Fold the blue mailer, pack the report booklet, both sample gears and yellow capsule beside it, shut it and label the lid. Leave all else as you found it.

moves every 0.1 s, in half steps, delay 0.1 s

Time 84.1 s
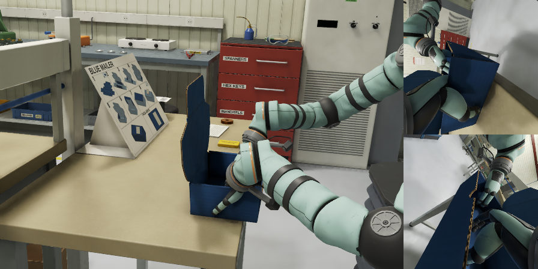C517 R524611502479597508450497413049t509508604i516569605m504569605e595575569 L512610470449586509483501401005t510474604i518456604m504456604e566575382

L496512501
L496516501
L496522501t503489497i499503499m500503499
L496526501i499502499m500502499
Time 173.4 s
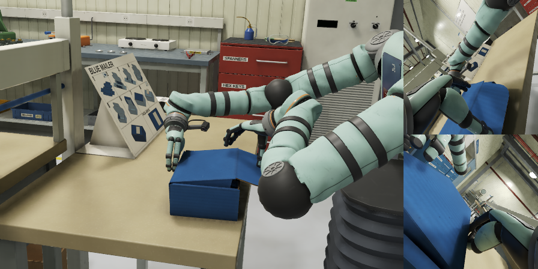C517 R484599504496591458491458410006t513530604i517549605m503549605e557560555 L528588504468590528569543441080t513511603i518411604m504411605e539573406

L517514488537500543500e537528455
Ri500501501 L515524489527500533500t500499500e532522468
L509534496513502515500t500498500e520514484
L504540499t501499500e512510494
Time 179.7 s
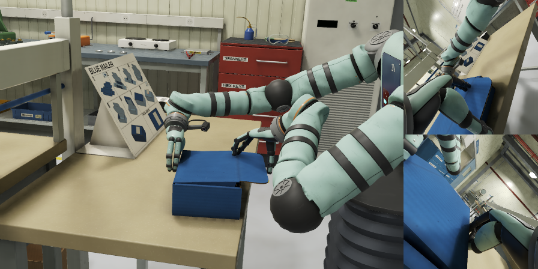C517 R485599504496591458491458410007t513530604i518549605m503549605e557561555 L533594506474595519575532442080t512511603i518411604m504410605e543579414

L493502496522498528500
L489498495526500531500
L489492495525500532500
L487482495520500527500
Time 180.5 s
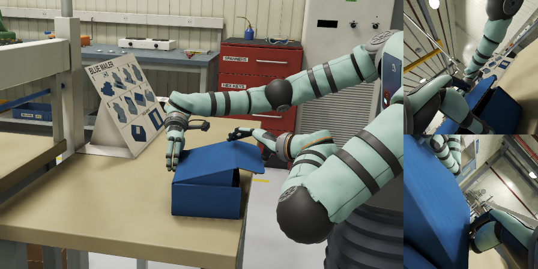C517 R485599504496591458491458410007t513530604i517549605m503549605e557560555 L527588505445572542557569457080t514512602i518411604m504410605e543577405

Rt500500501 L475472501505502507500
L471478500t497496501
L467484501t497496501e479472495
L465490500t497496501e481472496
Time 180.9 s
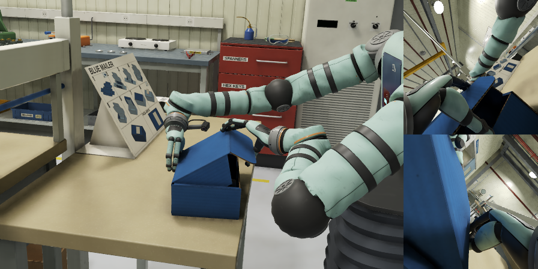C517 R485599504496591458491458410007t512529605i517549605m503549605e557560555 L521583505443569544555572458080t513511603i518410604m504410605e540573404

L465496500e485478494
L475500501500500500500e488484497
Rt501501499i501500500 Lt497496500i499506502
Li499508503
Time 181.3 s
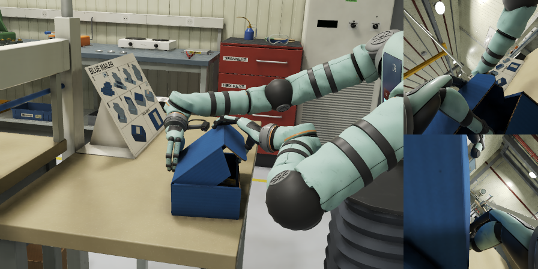C517 R484599504496591458491458410007t512530605i517549605m503549605e557560555 L517582506442568545554573459080t513511603i518405602m504410605e538571403

Ri502500500 Lt497495500i499509503
Lt497495501i499509503
L492504498t496501500i499505501m500496498
L489502502t495509495i499496496m500490494
Rt501499500 L487500505t495506496i499502499m500497498
L484498509t496504495i500498495m500494496
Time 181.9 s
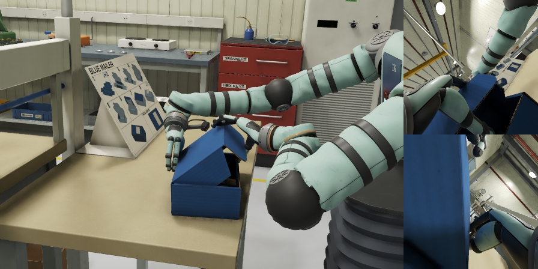C517 R484599504496591458491458410006t513530604i518549605m503549605e557560555 L516582506442568544554573459080t512515601i517406602m504404602e538570404

Ri501500501 L488494509t501507491i500491492m500491494
L490496510495500495500t497507490i501488493m500490493
L490498510492500490500t502503495i500496499m500499499
Rt500500501 L488504509486500482500t491498498
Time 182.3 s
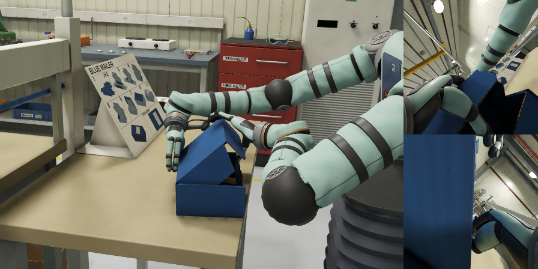C517 R485599504496591458491458410007t513529604i519549606m503549605e557560555 L514582508444571543556570457080t520519597i518398595m504396596e536569406

L488510509481500475500t490499502i500499500m500502502
Ri500500499 L495510505481500475500t494497503i500503503m500504504e480474516
Rt501501500 L498512500483500478500t498499501i501498500m500507505
Ri499500499 L500512498482500480500t498500500i501500500m500509506
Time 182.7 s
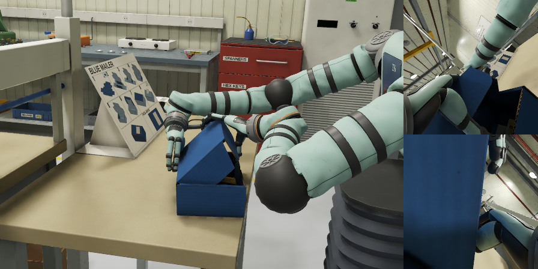C517 R485599504496591458491458410008t512528605i519549606m503549605e557560555 L513584509456583534566555449080t515520598i517396595m504400600e533565409

Rt502502499 L503512497484502480500t498493503i500502501m500500499
Ri499501500 L503510497485502478500
L503510497481500477500t497493503m500497497
Ri500501500 L500512500479500475500t497496501i500501500m500502499
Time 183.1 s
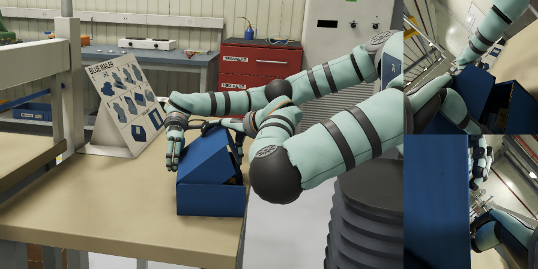C517 R485599504496591458491458410006t512530604i518548605m503549605e557560555 L514587508470592524573539444080t515518599i518397596m504402600e531562411

L497512503479502475500i500502501m500506502
L497508503486502482500e486476515
Ri500502501
L502500498
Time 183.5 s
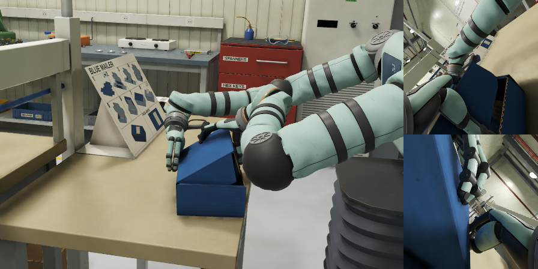C517 R485599504496591458491458410006t512530604i517549605m503549605e557561555 L513590508482597514577523441080t516518599i517397596m503401599e529558414

Rt502500501
Rt502499501 L502500498498500498500t499498501i500501500m501504501
L506490499508500510500t499499500i500501500m500501500
Rt503500500i501500500 L513478499517502522500t500501500i500499500m500499500
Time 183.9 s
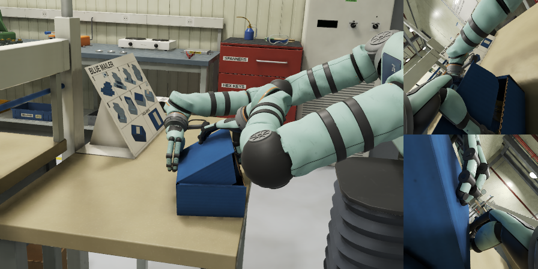C517 R485599504496591458491458410008t512529605i517550606m503549605e557561555 L514589508478596517577527442080t515519598i517398596m503403600e529560413

Ri501499500 L515468499522502530500t499501499i500498498m500497498
L516466500524500530500t499501499i500497498m500496498
L520462501522500528500t498501499i500497497m500496497e512516491
L524456501519500525500t500498501i500501501m500501501e507510495
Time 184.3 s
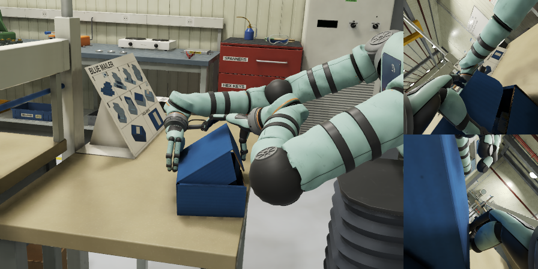C517 R485599504496591458491458410007t513529605i518550606m503549605e557560555 L516582508458585532568553448080t515521597i517395594m503399598e533565410

L527452500514500520500t500497502i500504503e505508503
L529450500509502512500t498500501i500501502m500502502e501504506
Ri499499500 L532450503503508505500t497500500i500504503m500504503e492490508
L536452506496516499500t498501499i500507505m500507505e484474507
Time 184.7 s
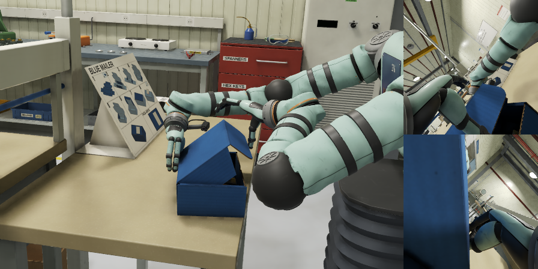C517 R485599504496591458491458410007t514529605i518549606m503549605e557561555 L522571509452578539561562451080t514522597i517397596m503401600e533565411

Rt501501499i499499499 L539456507493526494500t499501499i500513508m500510506e478456497
L545466508490536491500i500513507m500507503e473440486
L547476509485544493500i500514505m500506501
Rt500499500 L546484506483548494500i500509503m500508501
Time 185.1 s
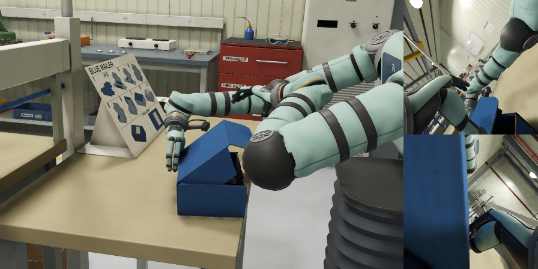C517 R485599504496591458491458410006t514530604i517548605m503549605e557561555 L532564511466584543548555432080t513523596i517412604m503410605e527554409

Ri501501501 L540496505483542494500i500509501m500511501
Rt499499501 L534506502485532494500i500509501m500513501
L527518498487518495500i500512500m500512500
L520528494488508497500t500498501i501500500m500499500
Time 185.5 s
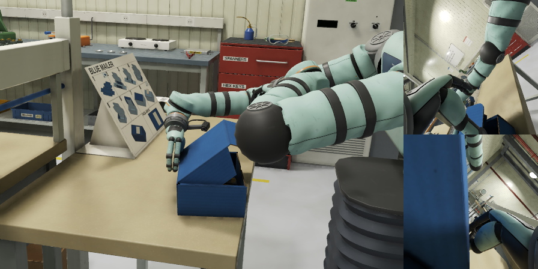C517 R485599504496591458491458410007t513529605i518549606m503549605e557561555 L539567511479589540532545416080t513523596i517424606m503424606e525545407

L516532491488502497500t500492504i500501500m500498500
L514532491488498497500t500499500i500501499m500502499
L510518494t500497502m500504499
L506504499t500495504i500504500m500505500
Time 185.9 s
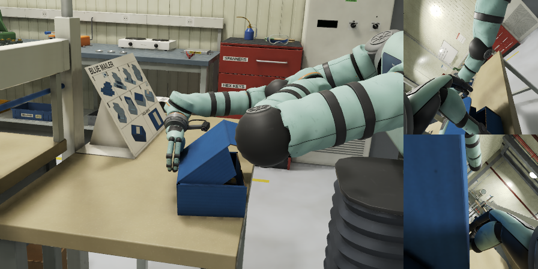C517 R485599504496591458491458410007t513529605i518549606m503549605e557561555 L542573510480592533533538414080t513520598i517426605m503425605e525547408

Li500503500m500504500
L502498498t500495503
Lt500494502
Lt500490503
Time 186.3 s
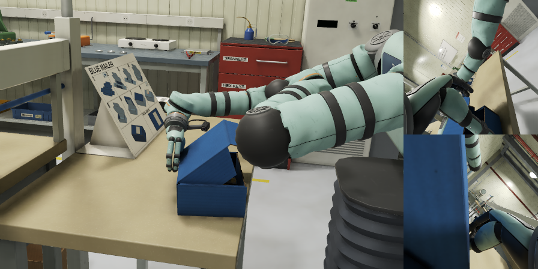C517 R485599504496591458491458410007t513529605i518549606m503549605e557561555 L542573509480592533533538413071t513513602i517429605m503429605e525548408

Lt500487502
Rt500501499 Lt500487501
Lt500487500
Lt500497500i500503500m500502500
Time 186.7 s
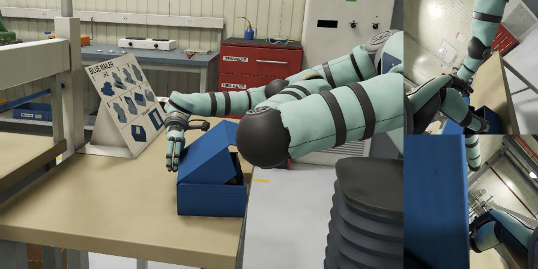C517 R485599504496591458491458410007t513530604i518549606m503549605e557561555 L542573509480592533533538413056t513498604i517429605m503429605e525548408

Lt500491501i500508500m500504500
Lt500496500i501500500m500500501
Re500506484 Lt500493500i500502500m500501500
Re501514476 Lt500499499i500496500m500498500
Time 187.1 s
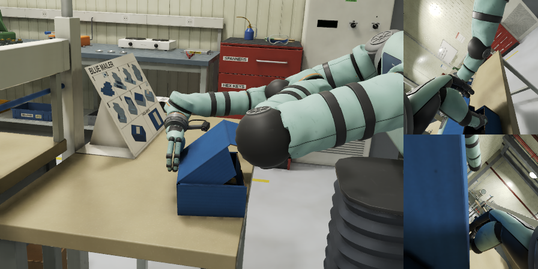C517 R485599504496591458491458410006t513530604i518549606m503549605e557561554 L542573509480592533533538413047t513492605i518432605m503431606e525548408

Rt500499501e500514473
Re499512475
hold
hold
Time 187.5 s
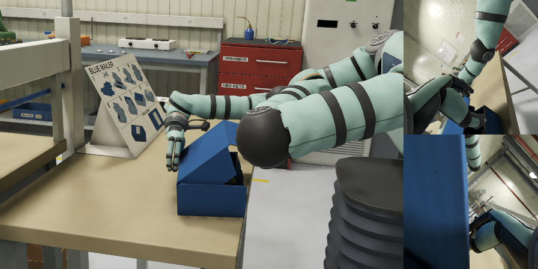C517 R485599504496591458491458410007t512529605i518549606m503549605e558564550 L542573509480592533533538413049t513492604i518430605m503430605e525548408

hold
R492488517504506511500 L503530495510476510500t500494500i500505500m500505500
R483482537508512520500 L507560487522450519500e556634515
R488480561507516516500 L509566486528440523500i500505500m500505500e582650519
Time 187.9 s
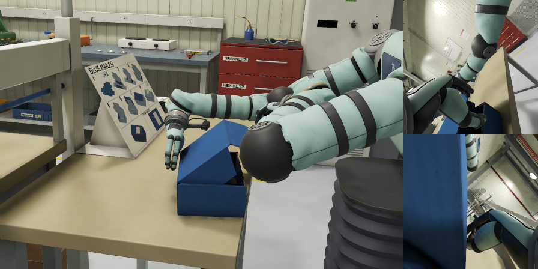C517 R482598508487591461490460409007t513529605i518549606m503549605e559566554 L542580508468588535544547424042t513488604i518433605m503433605e531562410

R494480581505518507500 L505562489526438522500t500496500i500502500m500501500e595636524
R499482586505518505500 L489546495517440516500t500489499i500507499m500503499e590608535
R503484587505518503500 L471532500506440510500t500497500i500503500m500504500e579580549
R509482588504514501500 L460524503502444502500t500498500m500502500
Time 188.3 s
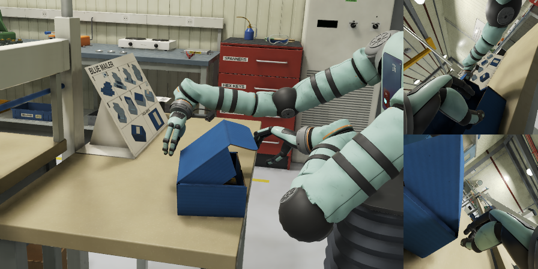C517 R481594527478592467479463409007t513529605i518549606m503549605e565567565 L538591507444579526566561456030t513480604i518439605m503436605e550586417

R515482586504510499500 L460520503498450498500t500493499i500506500m500504500
R518482584504508499500 L467520501494468490500t500501500i500500501m500500501
R517482578504508499500 L473520500492486482500t500492499i500506499m500504499
R510486545 L476520499493494478500t500504501i500498500m500501500
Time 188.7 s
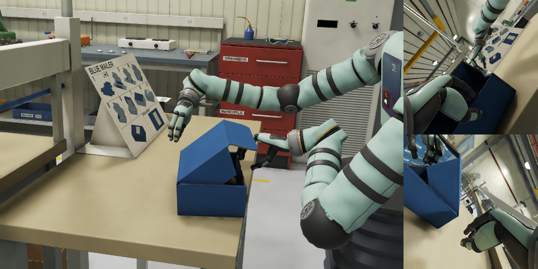C517 R484591546476593472473466410007t513529605i518549606m503549605e570566575 L530596507446584508579554471026t513479604i518441605m504439605e559592425

R505494513 L478520499493498478500t500501501i500501500m500503500e493494505
L486518497495500485500t500499501i500499500m500507500e490494500
L495502497i500499500m500510500e494498499
Lt500496500m500505500
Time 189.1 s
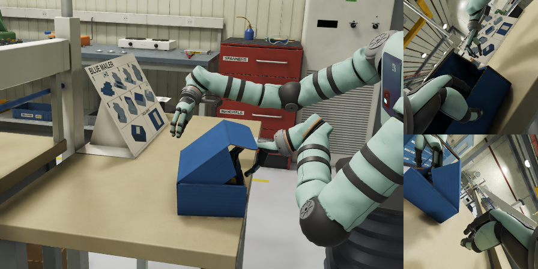C517 R484591548477593472472466410007t513529605i518549606m503549605e570565576 L527600507456589505585544470022t513477604i518440605m504446605e558591426

Lt500496500m500505500
Lt500496500
Lt500496500
Lt500498500i500502500
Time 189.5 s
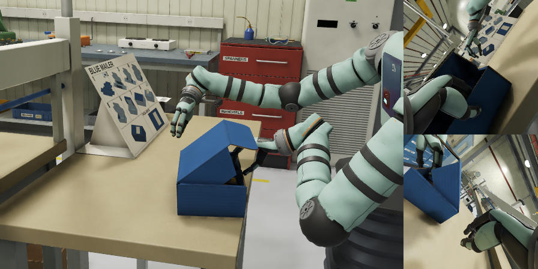C517 R485590548476593472472466410007t513529605i518549606m503549605e570565576 L527599507455589505585544470016t513473604i518439605m504450605e558592426

Lt500491497i500508499m500503499
Lt499499500i500504500m500500501
Li500505500m500499500
Li500503500m500499500
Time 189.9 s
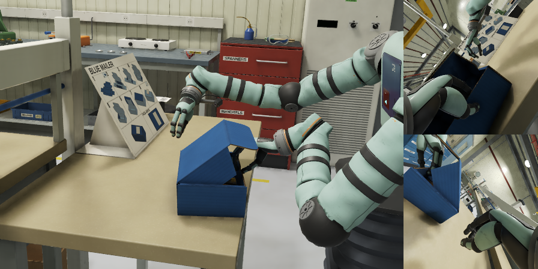C517 R484590548477593472472466410007t513529605i518549606m503549605e570565576 L527599507455589505585544470009t513470604i518445605m504451605e558592426

hold
Li500504500
Lt500497500m500503500
Lt500495500i500504500m500504500
Li500499500m500504500
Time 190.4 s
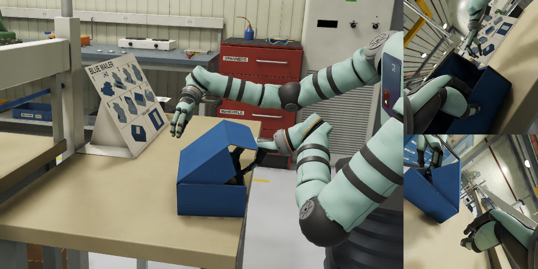C517 R484591548477593472472466410007t513529605i518549606m503549605e570565576 L527599507455589505585544470006t512469604i518448605m504452605e558591426

Lt500495500m500505500
Lt500496500i500501500m500501500
Lt501493497i500507498m500502498
L502498498t501489495i500510497m500504497
Lt502487494i500510497m500505497
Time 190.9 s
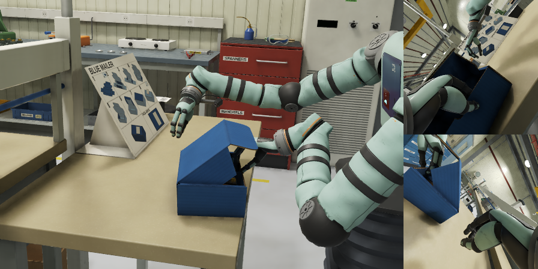C517 R484591548477593472472466410007t513529605i518549606m503549605e570565576 L527599507455589505585544470001t513465604i518449605m503454605e558592426

Lt502486494i499510497m500506498
Lt502484493i499511496m501506497
Lt502483492i499513495m501507497
hold
Lt501482491
Lt502480490i499514494m500508496
hold
R501496496 L500496498
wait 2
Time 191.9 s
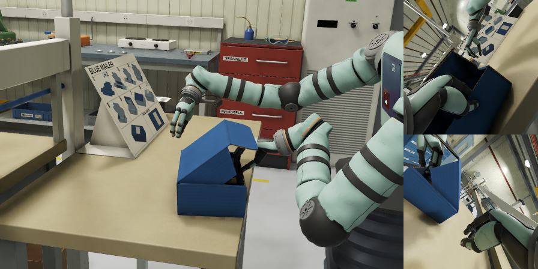C517 R484590548477593472472466410007t513529605i518549606m503549605e570565576 L527599507456590505585544470000t513464603i517451605m503455605e559592426

hold
L493482496500500490500
L484466496501502480500
L482460498501502476500
L482460498501500476500t500480490
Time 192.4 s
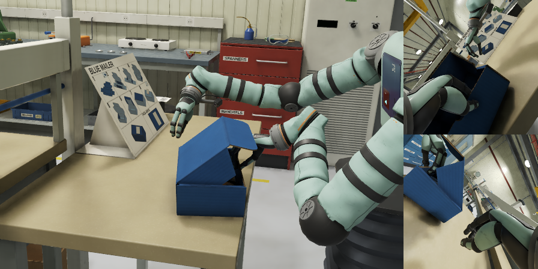C517 R484590548477593472472466410007t513529605i518549606m503549605e570565576 L525596507466594505589534470000t514464603i517451605m503456605e559591429

L481462496499500475500e497492530
R502496498 L478464497499500475500e486484527
L476466499501500478500e478478526
L476466499501500478500e472476524
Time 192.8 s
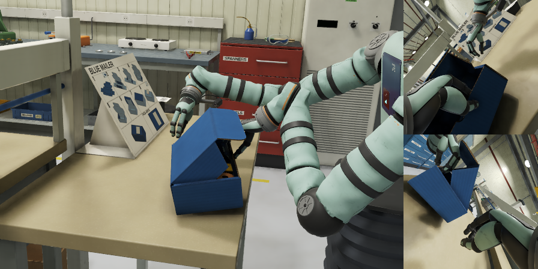C517 R484590548476593472472466410007t513529605i518549606m503549605e570565575 L520589507485599505594516470000t513463603i517451605m503456605e557589435

L474468496499500475500e468472522
L472470496499500475500e467470519
L472470498501500476500e464466514
L474472498501500478500e465466510
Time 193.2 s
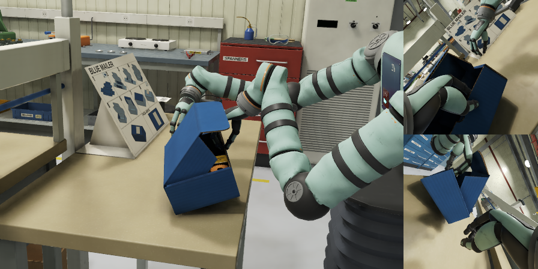C517 R484591548477593472472466410007t513529605i518549606m503549605e570565576 L515583507504600505595498470000t513463603i517451605m503456605e550582440

L484480496501500488500t499481491e476476505
L497490497501500496500e490490500
hold
hold
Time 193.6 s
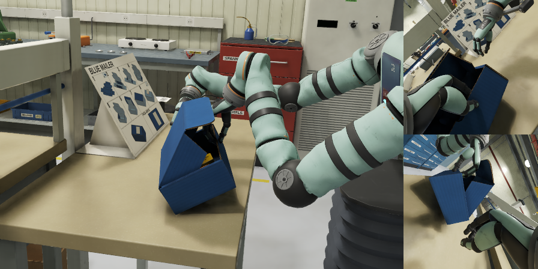C517 R484591548477593472472466410007t513529605i518549606m503549605e570565576 L512580507513599506595489470000t513463603i517451605m503456605e548580441

hold
L522510493500502518500e490504461
L542526485500506535500e484508427
L548534480501506539500e492512426
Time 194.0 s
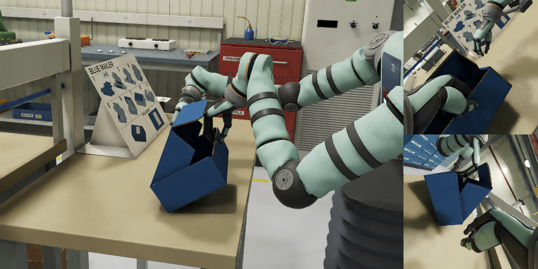C517 R484591548477593472472466410007t513529605i518549606m503549605e570565576 L514583506503600505595499469000t512463603i517451604m503455605e546581433

L543536481502506537500e502514439
L536536486501506533500e503510449
L532536487501506531500t500482491m501509495e502504455
L530534486502506527500
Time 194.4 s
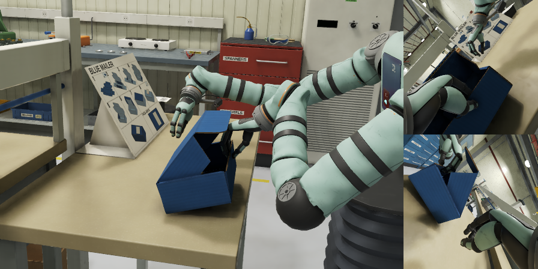C517 R484590548477593472472466410007t513529605i518549606m503549605e570565576 L522591503476597507590525465000t512463603i517451604m503455605e547583421

L525530487501506525500
L517524489501504521500
L512518492503502515500
L508512494502502511500
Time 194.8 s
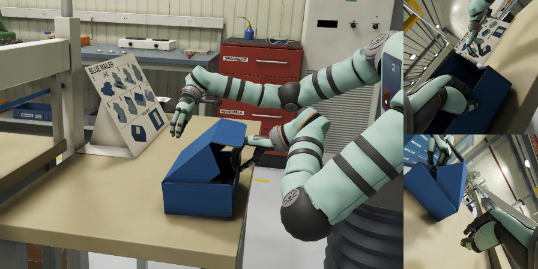C517 R484590548477593472472466410007t513529605i518549606m503549605e570565576 L526598501459591509583541462000t512463603i517451604m503455605e548584416

L505506495t499486494i500510496m501507496
L505502497500500502500t500495498i500503499m501502499
L502498498t500501500i500499500m500499500
Lt500501500i500499500m500499500
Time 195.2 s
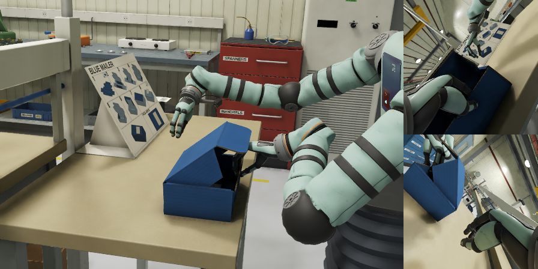C517 R484590548477593472472466410007t513529605i518549606m503549605e570565575 L527599500456589509581544462000t513464604i517450605m503454605e548584415

Lt500502500i500498500m500498500
Lt500502500i500498500m500498500
Lt500507500i500494500m500493500
Lt500516500i500488500m500488499
Lt500516501i501488501m500488500
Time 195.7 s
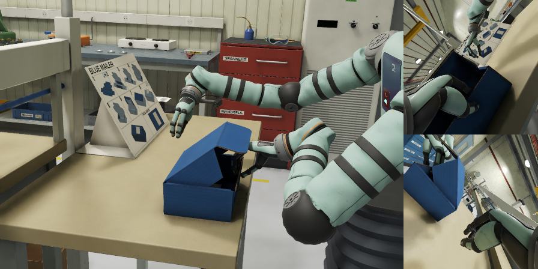C517 R484590548477593472472466410007t513529605i518549606m503549605e570565575 L527599500456589509581544462013t513471604i517444605m503447605e548584415

Li501493501m501491500
Li501499500
Li500502500
hold
hold
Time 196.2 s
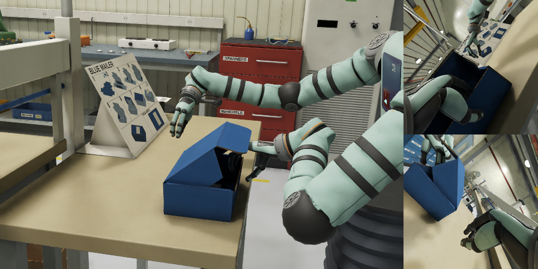C517 R484590548477593472472466410007t513529605i518549606m503549605e570565575 L527599500456589509581544462032t512483605i517439606m504438605e548584415

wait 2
L504494499502500502500t500502500i500498500m500498500
L513486497506502512500i500497500
L522476495510504521500t500502500m500498500e495496493
L530470495513510524500e489488487
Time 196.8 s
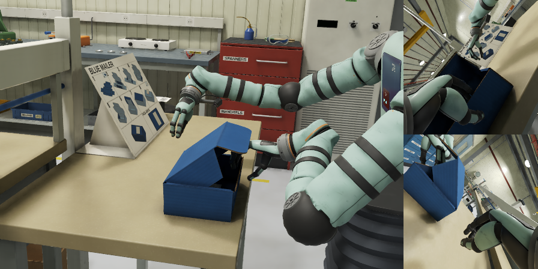C517 R484591548477593472472466410007t513529605i518549606m503549605e570565576 L529597500449585513577552462035t512485605i517436606m504436605e548584414

L536468494512520521500t500502500i500498500m500498500e477474474
L541468489507542514500t500504500i500497500m500497500e449438454
L544470485503562505500t501502500i500499500m500498500e426398436
L537462490495566495500t501507500i500494500m500494500e421370443
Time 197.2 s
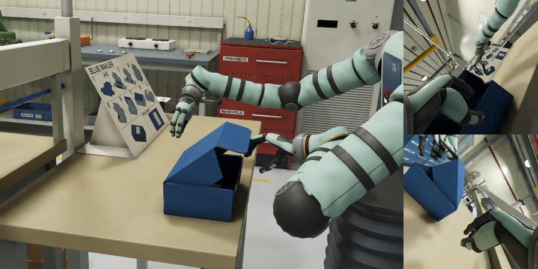C517 R484590548476593472472466410007t513529605i518549606m503549605e570565575 L538590499447578535557562446041t512487605i517434606m504434605e538571405

L525448498485562486500i500494500m500494500e427346461
L510434509474556480500e435322481
L501428515468546476500e451316499
L500448510479526483500e477378503
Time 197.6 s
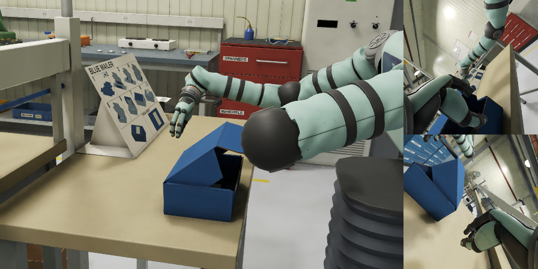C517 R484590548477593472472466410007t513529605i518549606m503549605e570565575 L541578500474589537536544418052t513493605i517428606m503428605e524536401

hold
L502492500
hold
R502498490 L500498498502500500500t500497500i500502500m500503500
